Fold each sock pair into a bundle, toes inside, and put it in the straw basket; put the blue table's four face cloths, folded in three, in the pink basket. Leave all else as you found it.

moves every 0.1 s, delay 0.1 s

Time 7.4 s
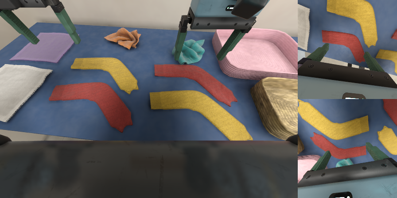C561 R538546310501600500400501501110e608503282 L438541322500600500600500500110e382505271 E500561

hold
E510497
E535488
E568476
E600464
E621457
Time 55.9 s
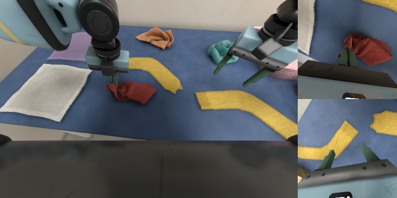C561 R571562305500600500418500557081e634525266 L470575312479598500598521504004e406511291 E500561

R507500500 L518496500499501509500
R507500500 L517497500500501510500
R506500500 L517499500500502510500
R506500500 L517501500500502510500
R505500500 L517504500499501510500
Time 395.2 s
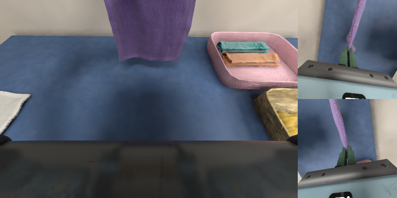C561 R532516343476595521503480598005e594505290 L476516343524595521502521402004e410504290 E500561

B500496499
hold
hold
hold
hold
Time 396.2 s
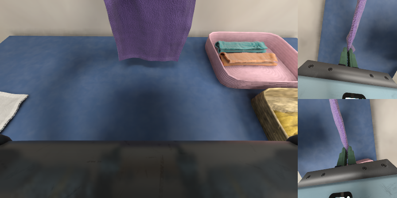C561 R532516343476595521503480598005e595505290 L476516343524595521502521402004e411504290 E500561

hold
L500500500
hold
hold
hold
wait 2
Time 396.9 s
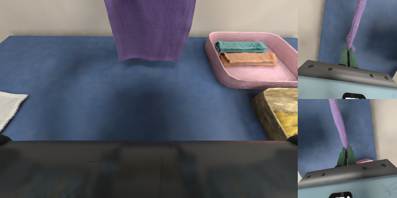C561 R532516343476595521503480598005e595505290 L476516343524595521502521402004e411504290 E500561

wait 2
R501501510502500500500 L500501510502500500500
R501503520504501500500 L500503520504500500500
R501505524505501500500 L500505524505499500500
R500506524505501500500 L499505524505499500500
R500507523505501500500 L499506523505500500500
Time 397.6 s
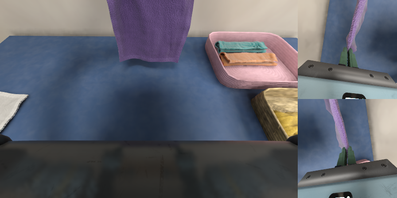C561 R532517349476594525504475597005e594505291 L476517350524594525503525403004e413505291 E500561

R501508523505500500500 L500507523505500500500
R501510523505500500500 L500510524505499500500
R501512524504501500500 L500512524505499500500
R500513521504501500500 L500513521505500500500
R500514517504501500500 L499514516504500500500e500504502
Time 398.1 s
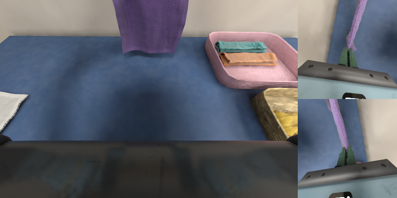C561 R532522362476591533505467594005e590508293 L476522362524591533504533406004e417508294 E500561

R500515508 L499515508
R500516500500500500500 L499515501
R500517493498500500500 L500517493499500500500
R501519488497500500500 L500519488497500500500
R501519485497499500500 L500520485496501500500
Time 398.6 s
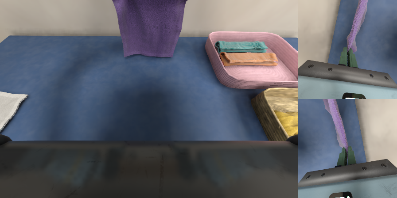C561 R532530365476591535505466594005e592513294 L476530365524591535504535406004e414511294 E500561

R500520484497499500500 L500519484497501500500
R500518484497500499500 L499518484497500501500
R500517484497500499500 L499517484
R501516484498500499500 L500516484498500501500
R501516484498500499500 L500516483498500501500
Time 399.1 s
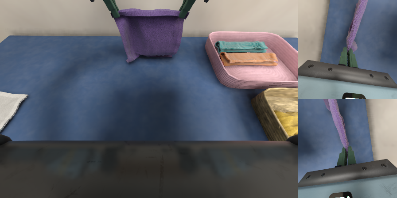C561 R532540357477593530504470595005e598518293 L476540357523592530503530405004e408517293 E500561

R500515483498500499500 L500515483498500501500
R500515483497500499500 L499516483498501501500
R500515483 L499515483497501501500e491502496
R500515482498500499500 L500515483497500501500e491503496
R501515482498500499500 L500514482498500501500
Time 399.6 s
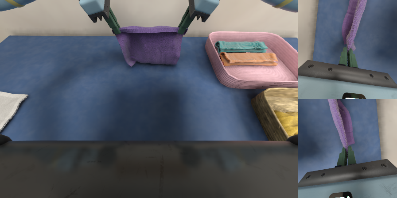C561 R532549348478594527504474596005e604522291 L476549348522594526502527404004e403521292 E500561

R500515482498500499500 L500515482498500501500
R500515483498500499500 L500515483498500501500
R500515483498500499500 L499515483498500502500
R500515483498500498500 L500515483
R500514483e507501496 L500515483499501501500
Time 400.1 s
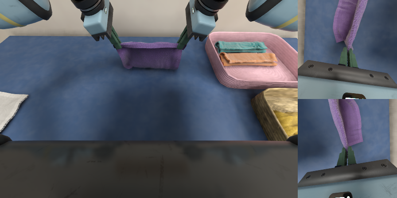C561 R532557338480595524504476597005e608526290 L476557339520595524502524403004e399524290 E500561

R500514483499500499500 L499515482498501501500
R500514482499499499500 L499514482498500501500
R501515482498500499500 L500515483498500501500
R501515483498500499500 L500515483498500501500
R500514483498500499500 L500514482498500502500e496503498
